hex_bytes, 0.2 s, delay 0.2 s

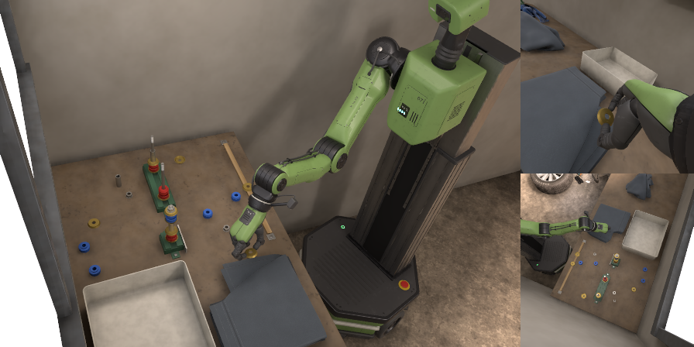R 105 1200 816, 15 97 -17, -73 0 -68, 16, tips 17 25 107, 17 67 108, 6 44 68, -10 41 60. Base. Camera 2109, 8 73 68, 99 -11 0

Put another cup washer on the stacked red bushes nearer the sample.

6938477317E97FD8F2FE3800800800800800800800800800800800800800800800
